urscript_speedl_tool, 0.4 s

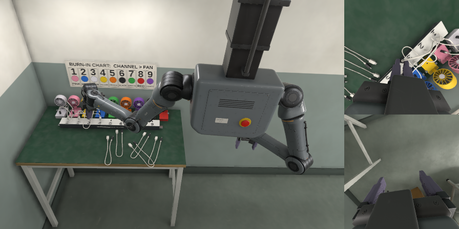R 527 1072 1034, 0 100 0, 100 0 -4, 94. L -457 991 1161, -19 98 3, -58 -14 80, 11. Base. Camera 1133, 4 63 77, 100 -7 0

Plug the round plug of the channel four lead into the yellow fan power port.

speedl(in_tool([0.000, 0.000, 0.000, 0.00, 0.00, 0.00]), a=5) # right
rq_move(0) # right
speedl(in_tool([0.003, 0.029, -0.008, -0.11, 0.12, 0.63]), a=5) # left
rq_move(255) # left
set_base([0.000, 0.000, 0.000])
